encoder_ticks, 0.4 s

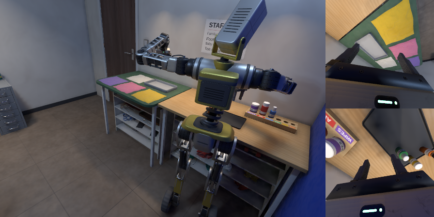R joints 72 33 -79 94 75 -92 11, 463 -130 946, 0 0 -100, -74 67 0, 61. L joints 85 86 -63 97 -99 98 -143, 409 520 1143, 27 15 -95, -50 87 0, 110. Torso joints 474. Base. Camera -879 -68 1451, 81 35 -47, 42 -90 6
2867,2422,1148,3114,2900,1001,2176,61,3015,3031,1331,3149,919,3162,426,110,474,0,0,2048

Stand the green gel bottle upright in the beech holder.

2852,2318,1136,3153,2875,978,2315,58,3015,3031,1331,3150,919,3162,426,110,474,0,0,2048
